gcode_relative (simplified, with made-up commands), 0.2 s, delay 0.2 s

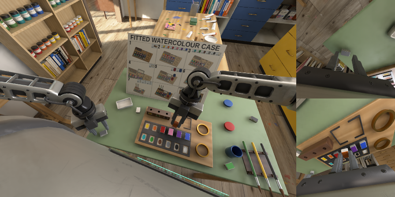R 310 -28 70, -37 6 -93, -18 -98 1, 19. L 181 270 39, -15 -15 -98, 72 -69 0, 42. Base. Head 20 56. Camera 107 24 509, 53 19 -83, 34 -94 0

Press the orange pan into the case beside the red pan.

T1 G91 G1 X-9.8 Y27.6 Z-5.9 A-0.2 B0.1 C3.1 S0.0
